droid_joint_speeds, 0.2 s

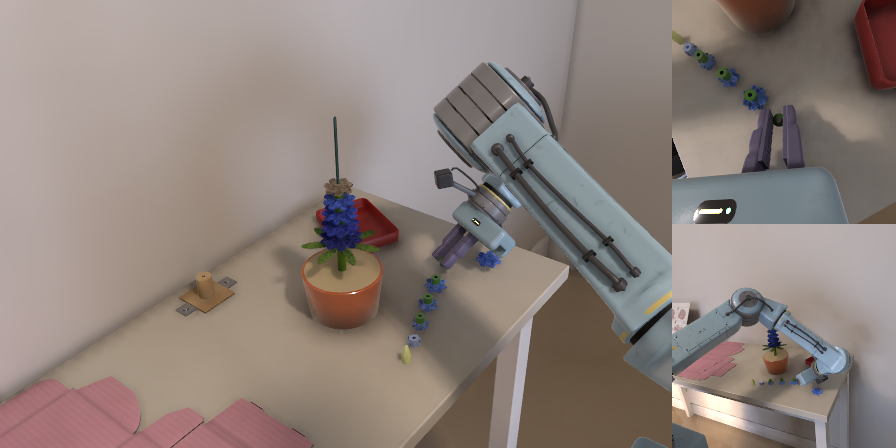R joints 18 67 -46 86 41 120 -16, 546 -273 27, 33 70 -64, 91 -42 1, 12. Torso joints 429. Camera 64 521 665, 56 -64 -53, -77 -64 -4

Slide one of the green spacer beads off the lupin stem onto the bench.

[0.01, 0.10, 0.02, -0.03, 0.07, -0.03, -0.02, 0.87, 0.000]
